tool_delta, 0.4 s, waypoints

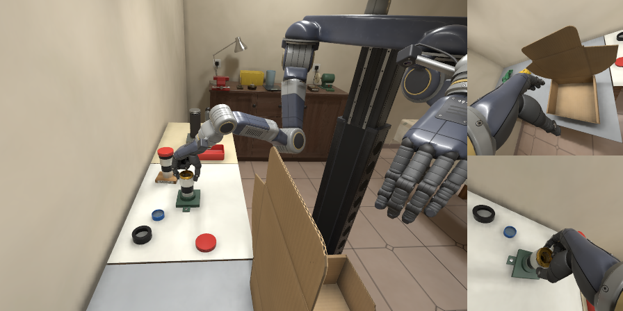R -132 446 668, 0 100 0, -98 0 21, 26, tips 13 18 124, 17 74 125, 7 43 71, -10 40 62, -21 40 56. L 260 198 288, 0 100 0, 79 0 61, 96, tips 15 12 123, 21 -106 124, 4 -106 125, -13 -107 122, -28 -104 102. Base. Camera 1342, 2 47 88, 100 -5 0

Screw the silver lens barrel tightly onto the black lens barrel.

R500499499500500552484t508528493i502471491m500500495r500501496l500500497 L500500500 B500500500
